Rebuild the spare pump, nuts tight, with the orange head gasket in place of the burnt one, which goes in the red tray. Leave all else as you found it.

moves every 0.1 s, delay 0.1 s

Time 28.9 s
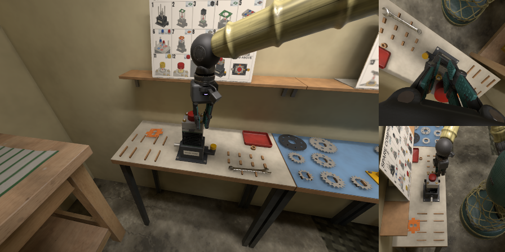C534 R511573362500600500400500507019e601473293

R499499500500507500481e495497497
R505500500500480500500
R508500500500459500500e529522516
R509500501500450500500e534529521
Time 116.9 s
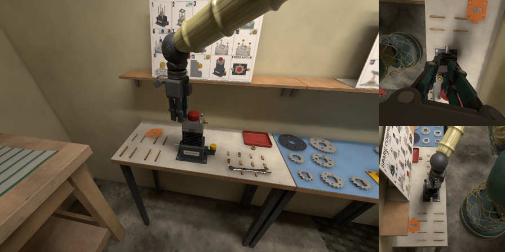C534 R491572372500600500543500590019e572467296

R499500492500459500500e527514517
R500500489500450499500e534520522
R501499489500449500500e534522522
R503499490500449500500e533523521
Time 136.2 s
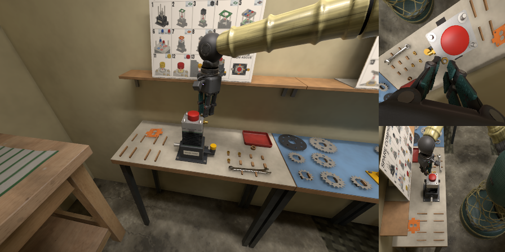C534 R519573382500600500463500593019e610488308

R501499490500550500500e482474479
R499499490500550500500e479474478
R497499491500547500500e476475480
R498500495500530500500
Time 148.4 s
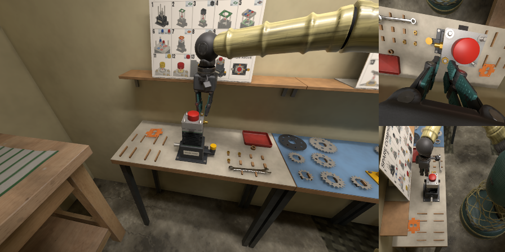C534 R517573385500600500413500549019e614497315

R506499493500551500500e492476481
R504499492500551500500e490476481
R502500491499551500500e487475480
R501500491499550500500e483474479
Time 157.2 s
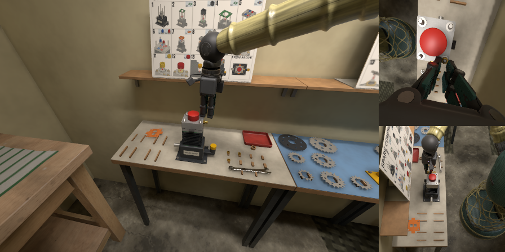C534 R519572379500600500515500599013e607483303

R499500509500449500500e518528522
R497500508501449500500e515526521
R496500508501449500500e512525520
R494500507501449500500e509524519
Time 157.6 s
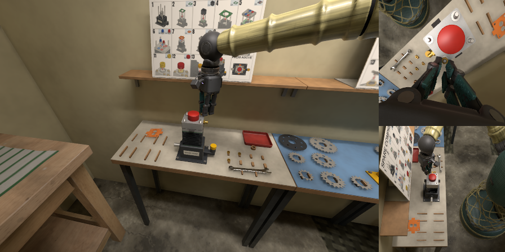C534 R518572383500600500441501581012e613494312

R493500506501449500500e507523518
R492500504501450501500e505522517
R492500503500453501500e504520515
R495500501500471501500e503513510
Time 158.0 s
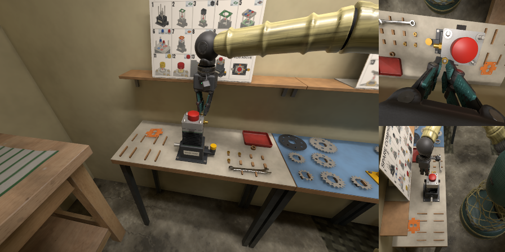C534 R515572385500600500402500520012e615503320

R498500500500490500500
hold
R500500500500500500500
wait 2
R501500500500503500510
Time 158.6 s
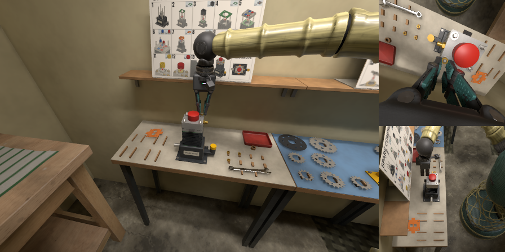C534 R514572385500600500401500511012e616504321

R504500499500521500507
R507500498500540500500e498484487
R507499495500549500500e498481484
R507499494500551500500e496479482
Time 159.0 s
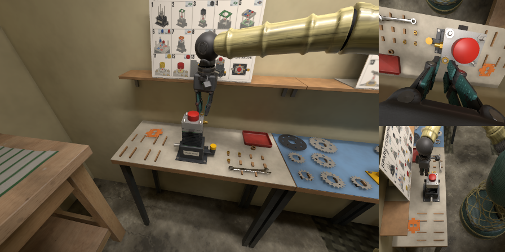C534 R516573385500600500413500549019e615498316

R506499493500551500500e493478481
R504499492499551500500e491476480
R502500491499550500500e488475480
R501500490500550500500e485474479
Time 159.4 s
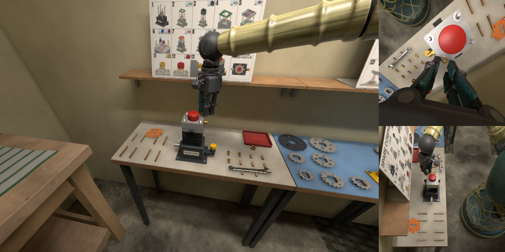C534 R519572382500600500472500596019e611488308

R499499490500551500500e482474479
R497499491500548500500e480475480
R498500494500530500500
R499500499500507500481
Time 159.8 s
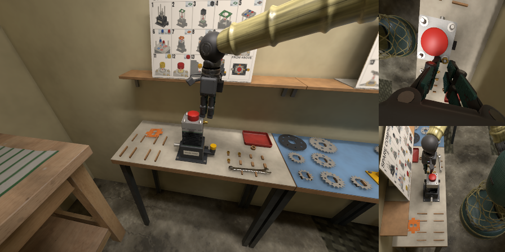C534 R519572378500600500541500591019e604478300

R501499504500480500500
R502499508500459500500e520522518
R501498509500450500500e523529523
R499498509500448500500e519528522
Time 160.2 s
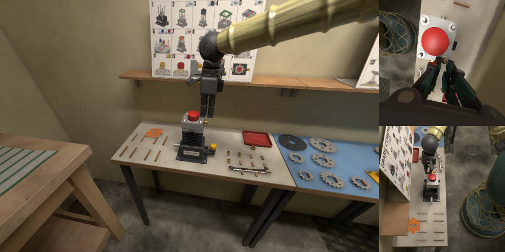C534 R519572380500600500506500600013e610486306

R497498509501448500500e514526520
R496498508501449500500e512524519
R494497507501450501500e509524519
R493499506500450500500e506523518
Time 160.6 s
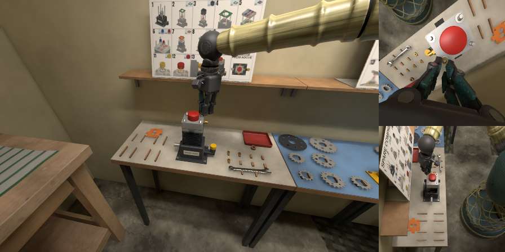C534 R518572384500600500434500575012e615497314

R492500505500449500500e504522518
R492500503500452500500e502519516
R495500502501471500500e501511509
R498500500500490500500
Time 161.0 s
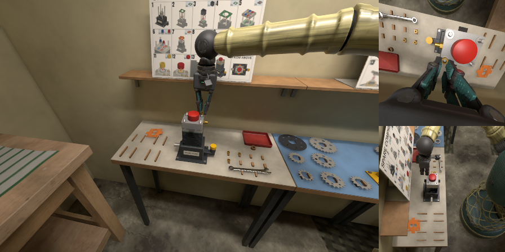C534 R515572385500600500401500514012e616504320

hold
hold
R499492500
R502485499500501500500
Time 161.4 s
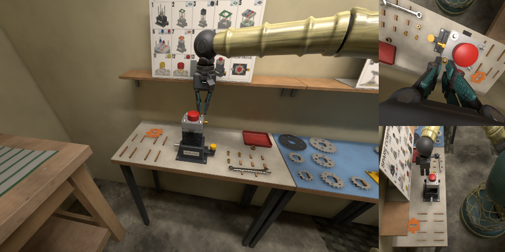C534 R514571385500600499401500510012e616504320

R515491491500508500500e513496487
R530503482500515500500e527499479
R540512477500520500500e535502474
R542516476500522500500e537504471
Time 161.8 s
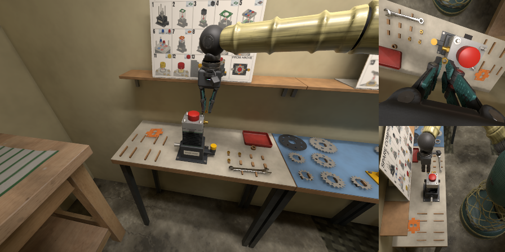C534 R523570380500600500403500525012e625503312

R541520476499522500500e535506471
R540522477499522499500e533508472
R539526479499523499500e531510474
R537530481499523500500e529512476
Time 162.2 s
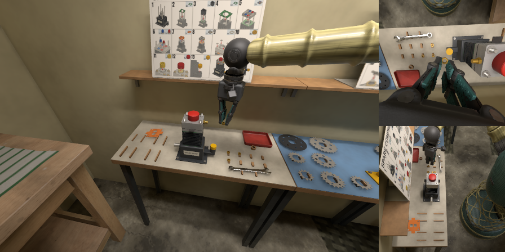C534 R541579370500600500417500556012e641507300

R533536484500523500500e526514480
R529541487500523499500e522515485
R525544491499523499500e517515491
R521545493499522500500e514514495
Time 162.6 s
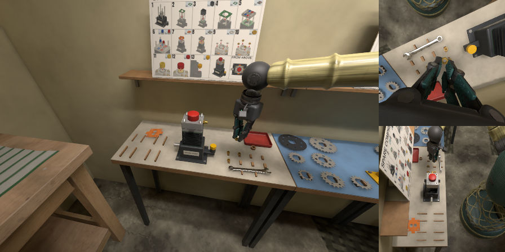C534 R555595364500600500442500581012e650513293

R518545495500519500500e511514498
R516542495501516500500e509513498
R510535497500511500500e505511502
R503526499e501509507
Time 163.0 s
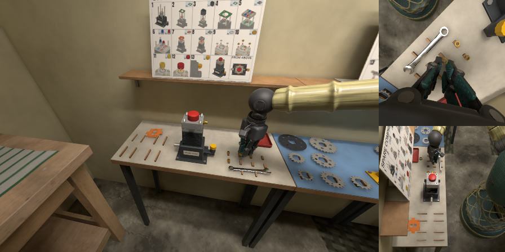C534 R563614361500600500466500594012e654519292

R500519500500501499500e500506507
R500512500
R500505500
R499501500500500500510
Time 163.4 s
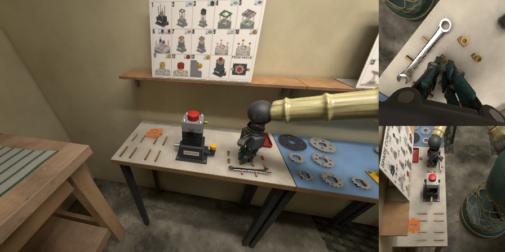C534 R563622361500600500468500595012e654521295

R499501500500500500509
hold
hold
hold
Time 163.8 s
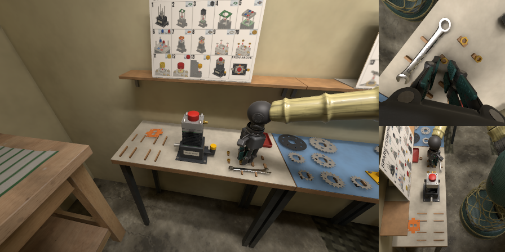C534 R563621361500600500468500595021e654521295

hold
R500491499
R498479499500500501506
R490465503500502501500e495487495
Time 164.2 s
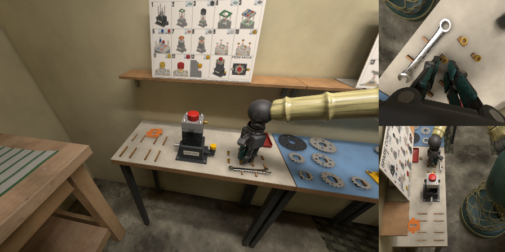C534 R563617361500600500468500595022e654519293

R480458507500505500515e486480502
R472457510500508499500e477474508
R467458511500509500510e472472511
R466459511500509500500e471473511
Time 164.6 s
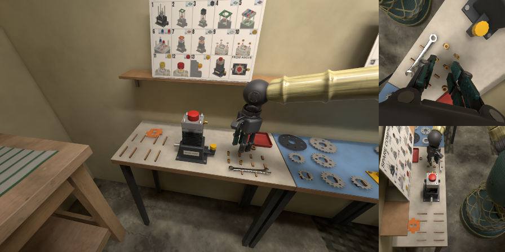C534 R552599365500600500478500598046e645509295

R466460511500509500510e470474510
R466460511500509500500e469475509
R465460511500510501511e468476509
R464462511500510501500e467477509
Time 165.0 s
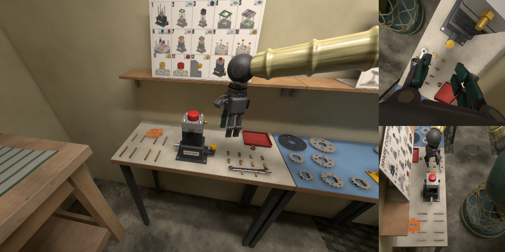C534 R538582370500600500493500600066e632497300

R463463510500509500511e465477508
R460466509500509500500e463478509
R456470508500510501512e461480509
R453479505500510501500e459482511
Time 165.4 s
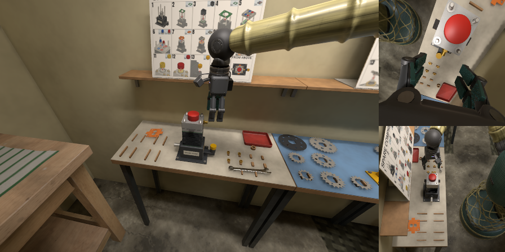C534 R520567375500600500507500600086e615488303

R453488502500509500500e460485511
R465500501500506500500e470492510
R481510500500503500500e485498507
R494509500
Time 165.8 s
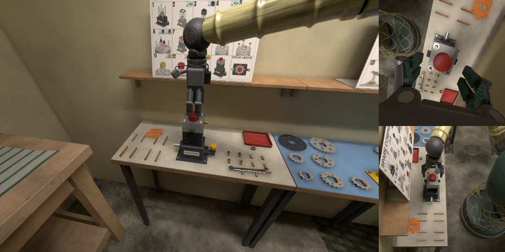C534 R506566375501600500517500599088e602483308

hold
hold
hold
hold
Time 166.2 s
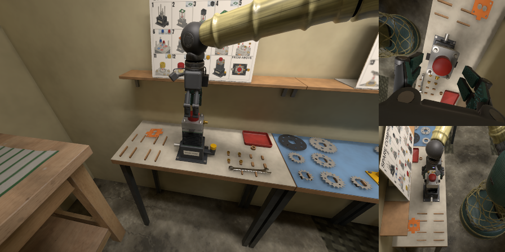C534 R505567375500600500517500599088e602484308

R500509500
R500518500
R500524500e501506507
R500524501e502508508
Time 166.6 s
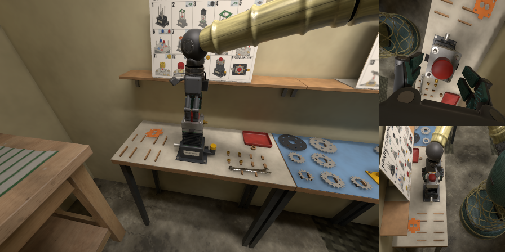C534 R505573375500600500517500599088e602485310

R500521500e501506507
R499516500
R499508500
hold
